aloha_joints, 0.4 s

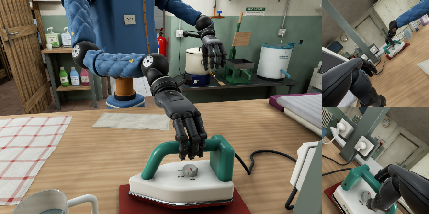R joints 37 24 -14 64 -9 -50 45, 675 -460 122, 29 -19 -94, 80 -50 34, 47, tips 17 15 124, 26 77 125, 6 79 124, -15 79 121. L joints 58 30 -74 104 33 -44 35, 519 -9 196, 23 -23 -94, -67 67 -33, 68, tips 17 -4 123, 27 -89 125, 6 -89 124, -16 -89 121. Torso joints 496. Camera 851 -808 399, -53 73 -42, 81 59 0
[1.018, 0.521, -1.294, 1.811, 0.581, -0.776, 0.609, 0.71, 0.017, -0.004, 0.123, 0.027, -0.089, 0.125, 0.006, -0.089, 0.124, -0.016, -0.089, 0.121, 0.639, 0.421, -0.236, 1.121, -0.158, -0.874, 0.777, 0.49, 0.017, 0.015, 0.124, 0.026, 0.077, 0.125, 0.006, 0.079, 0.124, -0.015, 0.079, 0.121, 0.496]

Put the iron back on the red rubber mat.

[1.018, 0.521, -1.294, 1.811, 0.582, -0.776, 0.609, 0.72, 0.017, -0.004, 0.123, 0.027, -0.089, 0.124, 0.006, -0.089, 0.124, -0.016, -0.089, 0.121, 0.700, 0.372, -0.232, 1.028, -0.257, -0.908, 0.858, 0.46, 0.017, 0.014, 0.123, 0.026, 0.073, 0.124, 0.006, 0.078, 0.125, -0.015, 0.079, 0.121, 0.496]
